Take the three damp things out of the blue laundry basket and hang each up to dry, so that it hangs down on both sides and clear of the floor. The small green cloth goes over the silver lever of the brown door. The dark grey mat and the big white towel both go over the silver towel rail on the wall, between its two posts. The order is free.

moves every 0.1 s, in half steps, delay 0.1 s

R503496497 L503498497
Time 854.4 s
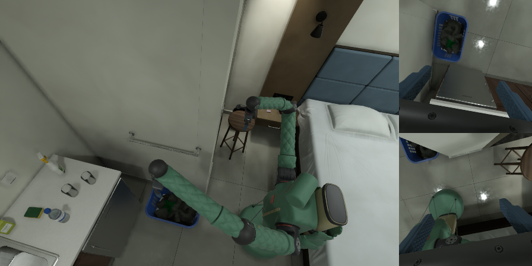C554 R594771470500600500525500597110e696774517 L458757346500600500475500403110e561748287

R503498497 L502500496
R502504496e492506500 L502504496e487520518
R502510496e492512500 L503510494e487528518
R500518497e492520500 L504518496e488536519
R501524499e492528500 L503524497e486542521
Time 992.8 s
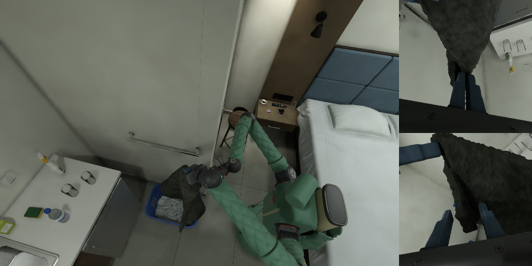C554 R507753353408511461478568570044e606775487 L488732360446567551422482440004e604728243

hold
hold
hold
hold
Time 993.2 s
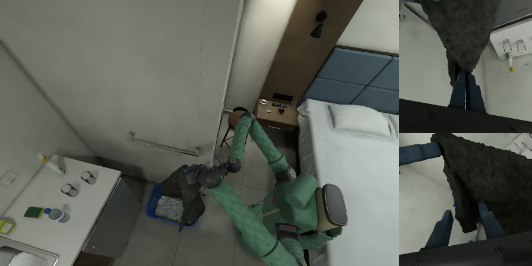C554 R507753353408511461478568570044e606775487 L488732360446567551422482440004e604728243

hold
hold
hold
hold
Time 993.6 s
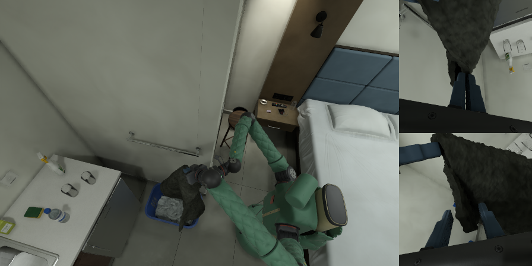C554 R507753353408511461478568570044e606775487 L488732360446567551422482440004e604728243

hold
hold
hold
hold
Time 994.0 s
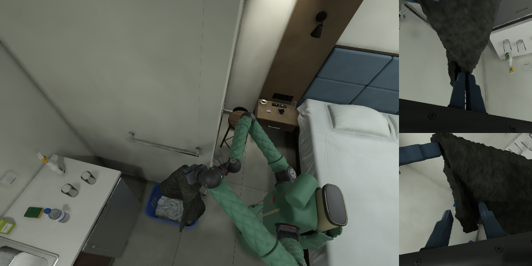C554 R507753353408511461478568570044e606775487 L488732360446567551422482440004e604728243

hold
hold
hold
hold
hold
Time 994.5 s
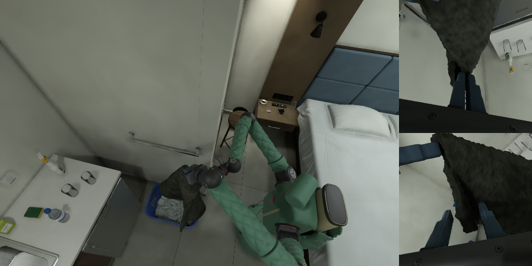C554 R507753353408511461478568570044e606775487 L488732360446567551422482440004e604728243

hold
hold
hold
hold
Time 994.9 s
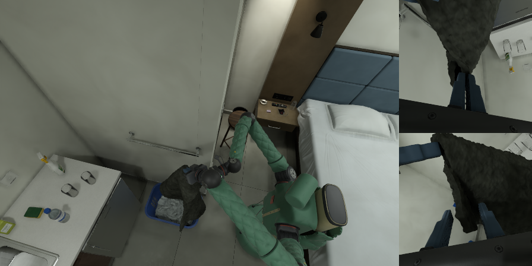C554 R507753353408511461478568570044e606775487 L488732360446567551422482440004e604728243

hold
hold
hold
hold
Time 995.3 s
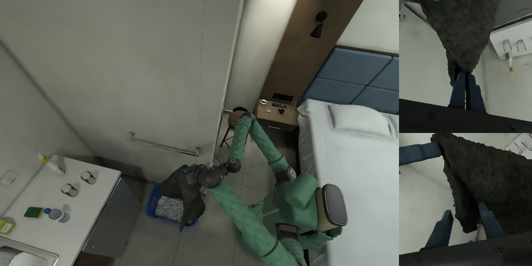C554 R507753353408511461478568570044e606775487 L488732360446567551422482440004e604728243

hold
hold
hold
hold
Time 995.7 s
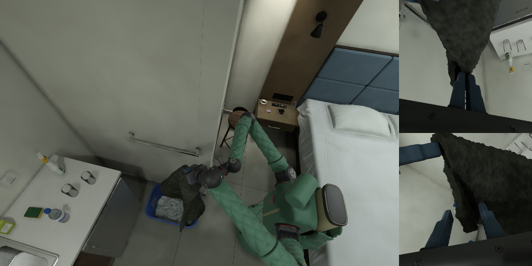C554 R507753353408511461478568570044e606775487 L488732360446567551422482440004e604728243

hold
hold
hold
hold
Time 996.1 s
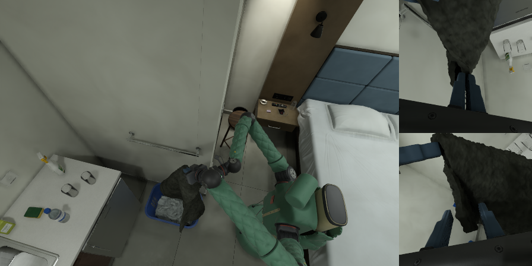C554 R507753353408511461478568570044e606775487 L488732360446567551422482440004e604728243

hold
hold
hold
hold
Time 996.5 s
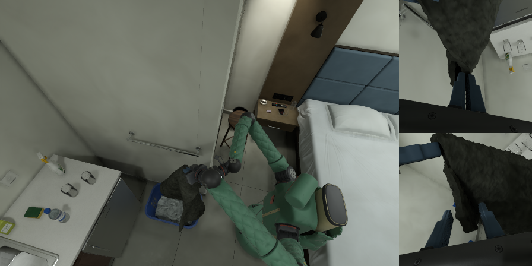C554 R507753353408511461478568570044e606775487 L488732360446567551422482440004e604728243

hold
hold
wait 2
R504498502500500500460
R504498502500500500460
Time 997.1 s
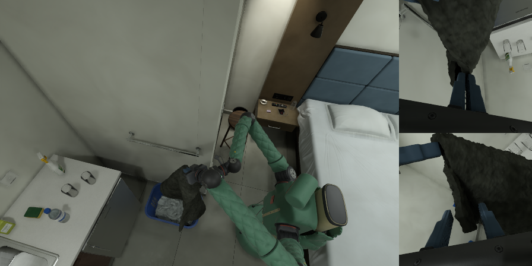C554 R507754353409511461478568570044e606775487 L488732360446567551422482440004e604728243

R503496500500500500460
R503496500
hold
hold
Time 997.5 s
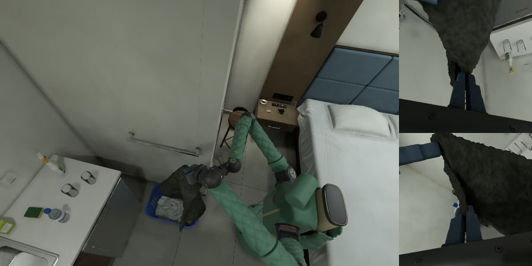C554 R507754353409511461478568570004e606775487 L488732360446567551422482440004e604728243

hold
hold
hold
hold
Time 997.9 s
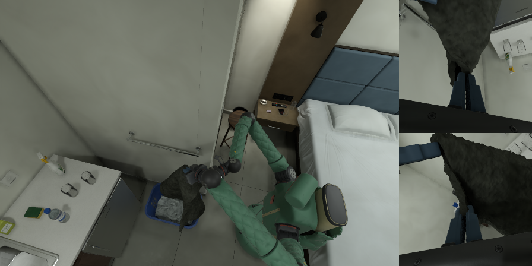C554 R507754353409511461478568570004e606775487 L488732360446567551422482440004e604728243

hold
hold
hold
hold
